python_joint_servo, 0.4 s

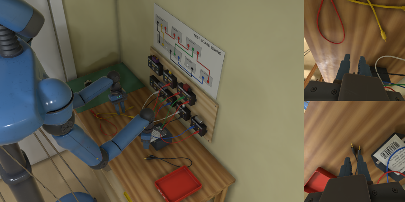R joints -14 14 89 1 -104 -126, 504 -105 118, -2 1 -100, 64 77 0, 17. L joints 5 13 89 17 -104 84, 508 191 119, -2 -29 -96, 100 -7 0, 22. Torso joints 784. Base. Camera -58 -1029 1437, 40 62 -68, 84 -54 0
right.servo_j([-0.248, 0.245, 1.555, 0.017, -1.816, -2.200])
right.gripper.move(0.017)
left.servo_j([0.094, 0.222, 1.559, 0.304, -1.821, 1.475])
left.gripper.move(0.022)
torso.move(0.784)
base.move(0.000, 0.000, 0.000)

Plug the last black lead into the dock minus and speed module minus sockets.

right.servo_j([-0.249, 0.218, 1.401, 0.003, -1.624, -2.272])
